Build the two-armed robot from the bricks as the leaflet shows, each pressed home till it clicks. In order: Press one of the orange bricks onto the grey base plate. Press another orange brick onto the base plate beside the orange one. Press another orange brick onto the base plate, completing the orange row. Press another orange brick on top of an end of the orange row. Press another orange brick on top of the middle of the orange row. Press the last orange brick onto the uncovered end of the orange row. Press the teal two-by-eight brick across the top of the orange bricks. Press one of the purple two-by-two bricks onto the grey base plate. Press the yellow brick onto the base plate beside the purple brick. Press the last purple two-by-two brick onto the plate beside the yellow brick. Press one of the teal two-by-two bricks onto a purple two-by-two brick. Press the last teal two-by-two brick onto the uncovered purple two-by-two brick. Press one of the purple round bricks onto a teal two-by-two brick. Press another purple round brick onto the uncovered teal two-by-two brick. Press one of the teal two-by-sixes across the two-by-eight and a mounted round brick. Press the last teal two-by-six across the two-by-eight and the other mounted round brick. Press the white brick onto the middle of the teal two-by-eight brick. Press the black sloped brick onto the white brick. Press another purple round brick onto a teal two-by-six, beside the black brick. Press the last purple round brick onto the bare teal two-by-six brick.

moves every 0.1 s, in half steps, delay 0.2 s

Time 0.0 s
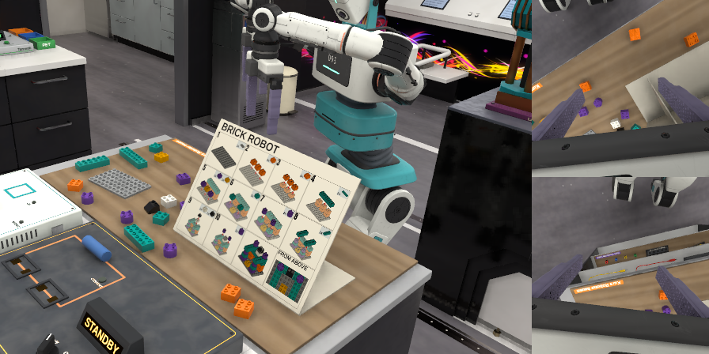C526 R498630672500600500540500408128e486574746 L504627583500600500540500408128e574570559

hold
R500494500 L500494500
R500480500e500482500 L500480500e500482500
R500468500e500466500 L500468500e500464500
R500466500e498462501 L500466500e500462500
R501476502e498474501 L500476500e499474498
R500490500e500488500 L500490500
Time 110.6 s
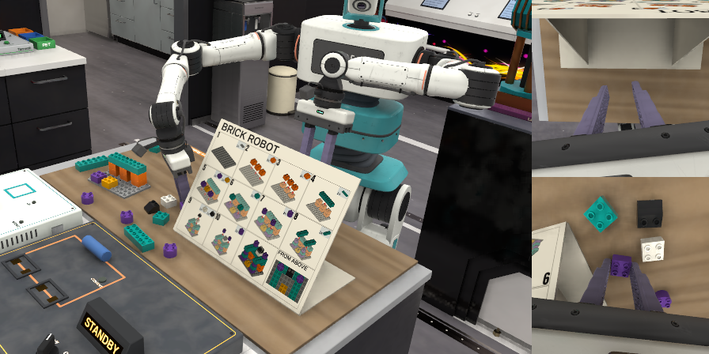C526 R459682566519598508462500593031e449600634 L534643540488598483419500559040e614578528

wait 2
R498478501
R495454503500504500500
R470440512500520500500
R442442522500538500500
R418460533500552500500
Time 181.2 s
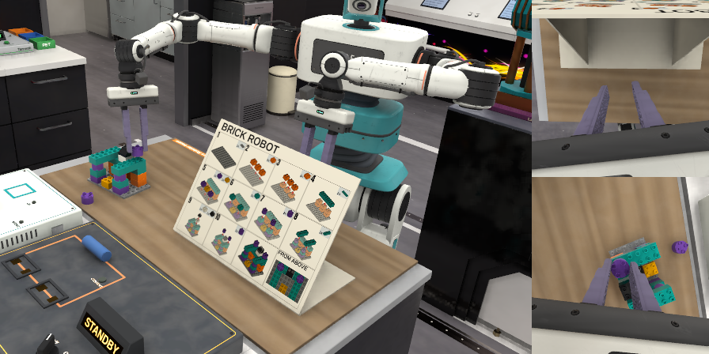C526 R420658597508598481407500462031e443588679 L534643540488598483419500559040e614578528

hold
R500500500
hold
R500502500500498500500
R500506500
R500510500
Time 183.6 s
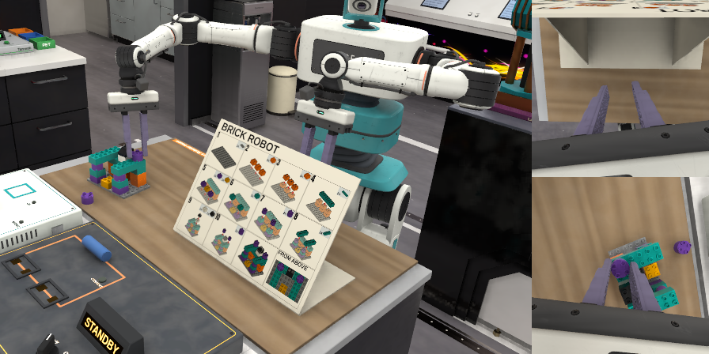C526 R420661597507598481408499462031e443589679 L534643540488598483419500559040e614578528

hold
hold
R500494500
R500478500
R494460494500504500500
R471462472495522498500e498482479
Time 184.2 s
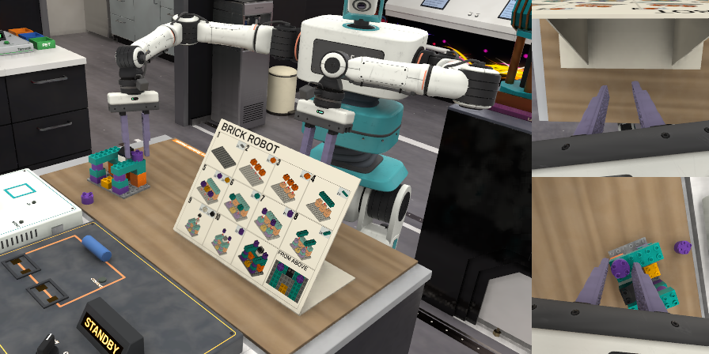C526 R420661597507598481408499462041e443589679 L534643540488598483419500559040e614578528

R447474449489540497509
R433498434486550496500
R425520429483554498500
R423532428482556501500
R425540432483556502500
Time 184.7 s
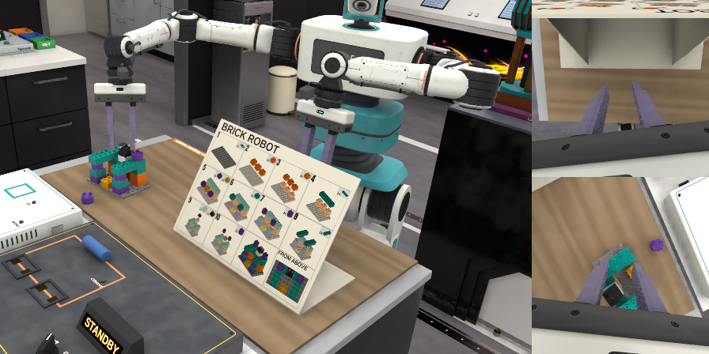C526 R410654587504596473401500487041e442586672 L534643540488598483419500559040e614578528

R437558443487546505500
R453572459491532505500
R473568480495518503500
R490552494
R498528501
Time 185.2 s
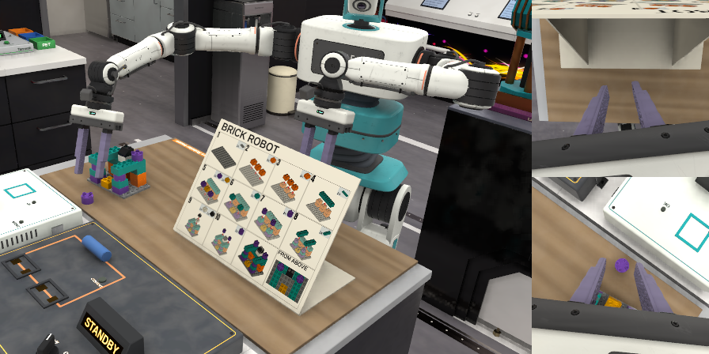C526 R392667570488592462405501532050e442593657 L534643540488598483419500559040e614578528

hold
hold
hold
R500514500
R500528500
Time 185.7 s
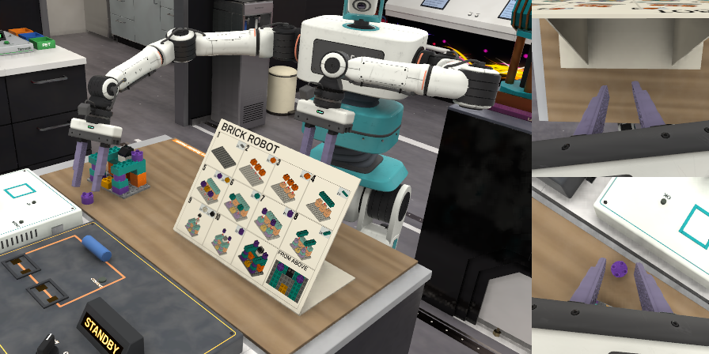C526 R391674570486591462406500534050e443596655 L534643540488598483419500559040e614578528

R499532498
R500528500500500500465
R502518499
hold
R500502500
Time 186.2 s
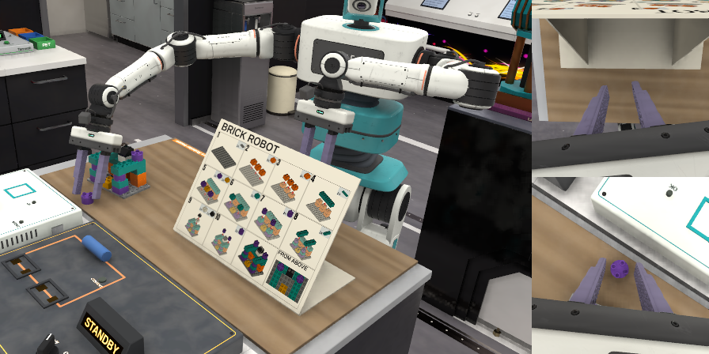C526 R391681570486591462406500534050e443599654 L534643540488598483419500559040e614578528

hold
hold
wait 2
R500478500
R500454504
R503426514500494500500
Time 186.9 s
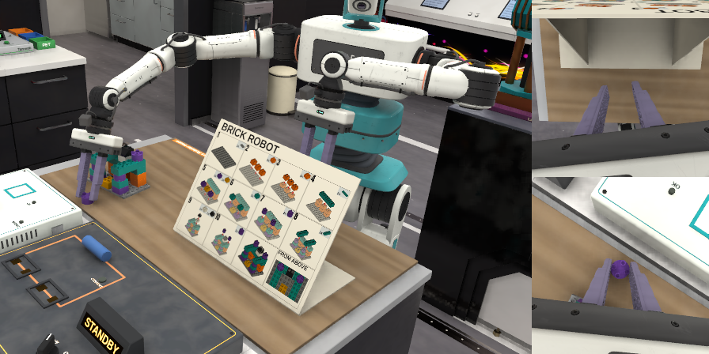C526 R391681570486591462406500534031e443599653 L534643540488598483419500559040e614578528

R509412529500484500500
R515420553500470500500e496466564 Le500500500
R518438576500458500500
R522450591501452497500
R524456596501450497500
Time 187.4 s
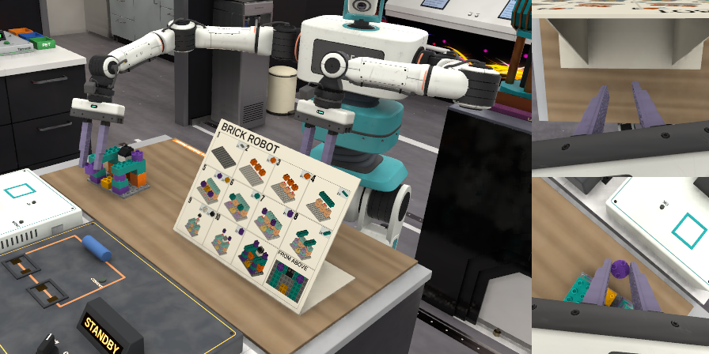C526 R393661579492591460402499518031e442591665 L534643540488598483419500559040e614578528

R527460597501448497500
R526466595502450499500
R520494580502458499500
R514524560501468497500
R508538532499482498500
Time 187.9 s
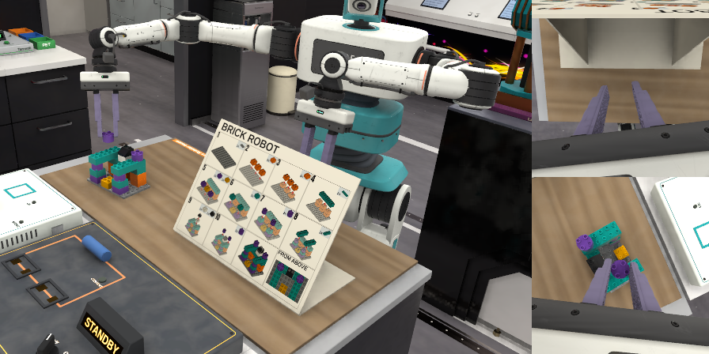C526 R400650605510591461404499473031e444589684 L534643540487598483419500559040e614578528

R502538512500494500500
R501524502
hold
hold
hold
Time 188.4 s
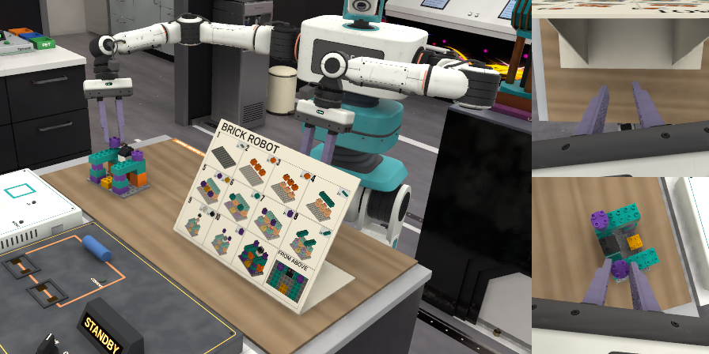C526 R401658611516591462408500461031e445591688 L534643540488598483419500559040e614578528

R500504500
R500510500
R500512500
R500510500
R500506500
hold
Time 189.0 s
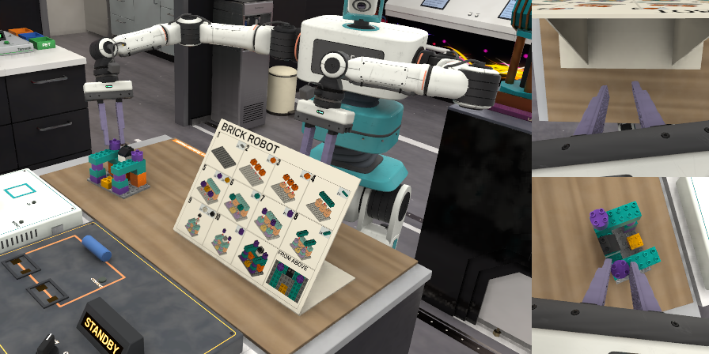C526 R401660611516591462408500462031e445592688 L534643540488598483419500559040e614578528

hold
R500510500502500499500
R501518497503500501500
R501526497
R501526497503498501500
R501528497
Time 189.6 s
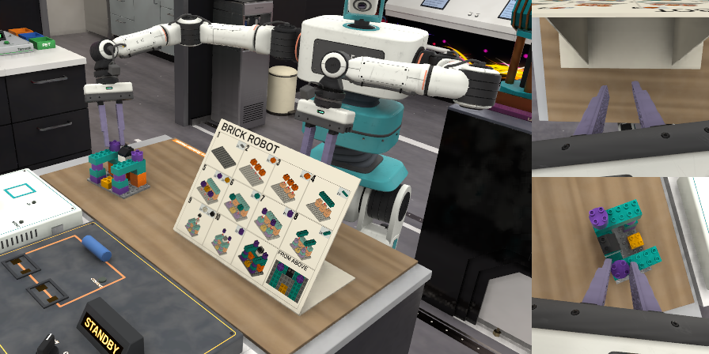C526 R401661611515592463408500462031e445592687 L535643540487598483419500559040e614578528

hold
hold
R502514499502500499500
R500504500500500500510
R500502500
hold
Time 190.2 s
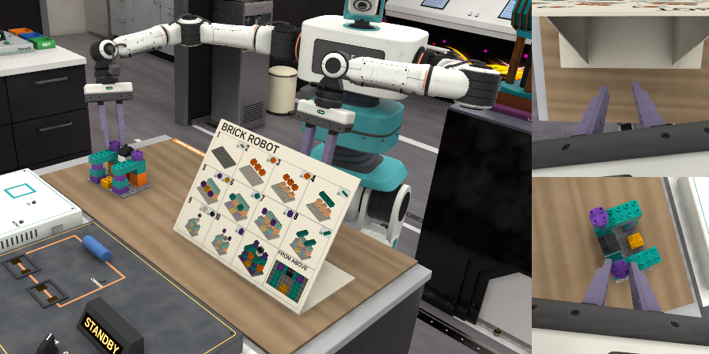C526 R401661611515592463408500461031e445592687 L535643540487598483419500559040e614578528

hold
R500496500
R500482500
R502464499500498500500
R516442496500490500500
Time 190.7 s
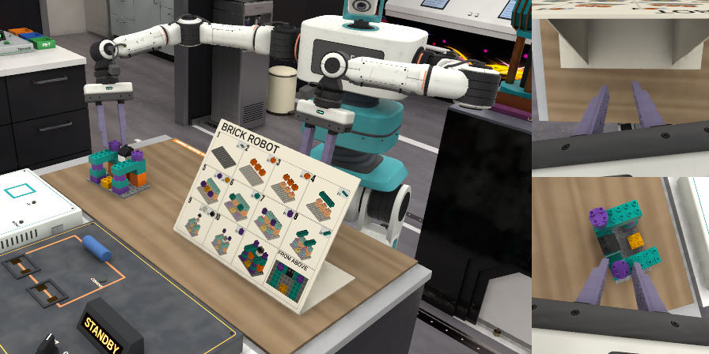C526 R401660611515592463408500461041e445592688 L534643540488598483419500559040e614578528

R532428492503480501500
R551432486504468503500e499480489
R568442479503458501500
R575446480503454501500
R576448482505452502500
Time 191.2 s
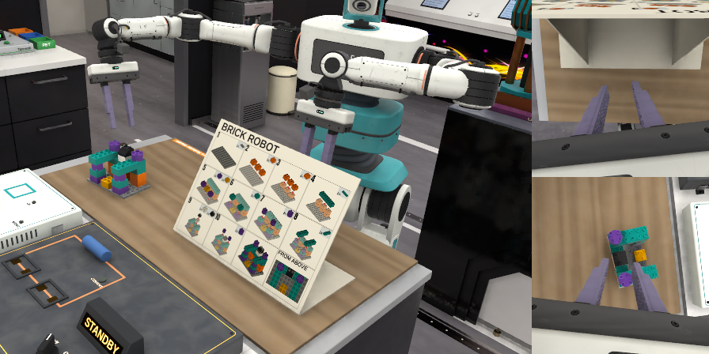C526 R410644608520592468417499445041e445589687 L534643540488598483419500559040e614578528

R574450481504452503500
R567454482503456501500
R551464486503466501500
R534476491503478501500
R516488496500490500500
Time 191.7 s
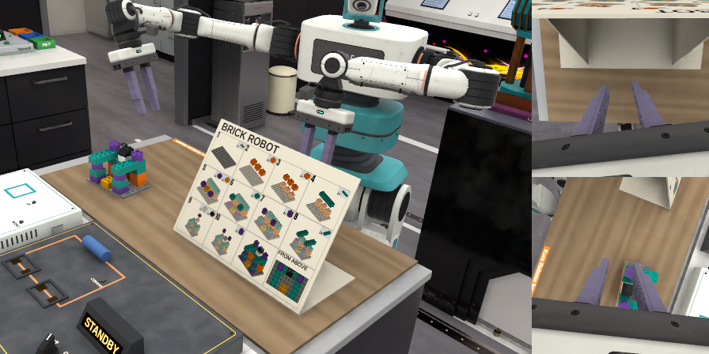C526 R430630603529594482448500415041e444585681 L534643540488598483419500559040e614578528

hold
R500502500
hold
hold
R500500500
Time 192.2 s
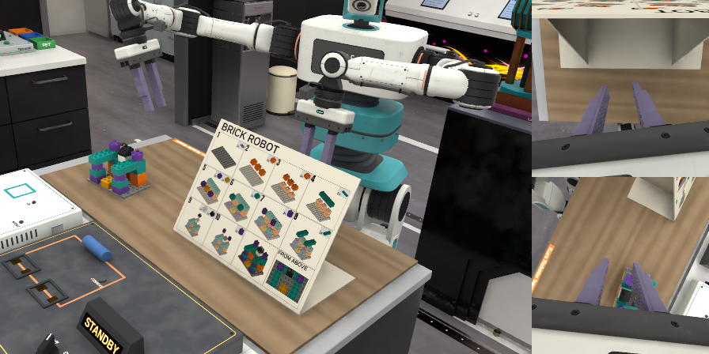C526 R433628602530594484454500411041e443584679 L534643540488598483419500559040e614578528

hold
hold
hold
hold
hold
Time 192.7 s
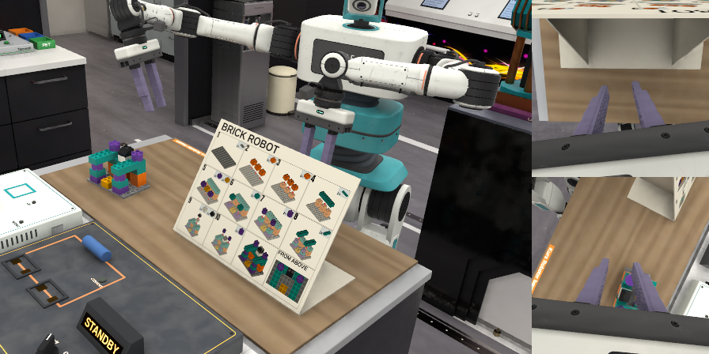C526 R433628602530594484454500411041e443584679 L534643540488598483419500559040e614578528

hold
hold
hold
hold
hold
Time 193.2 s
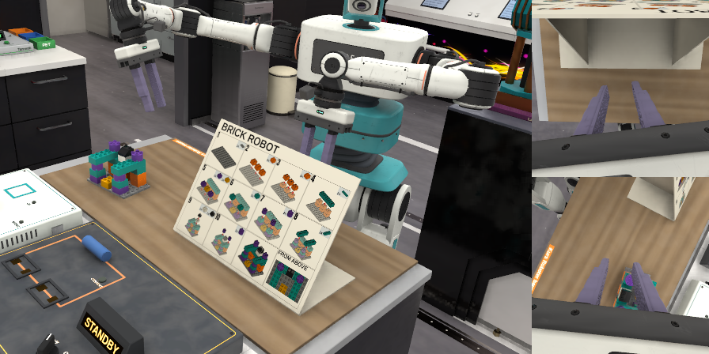C526 R433628602530594484454500411041e443584679 L534643540488598483419500559040e614578528

done
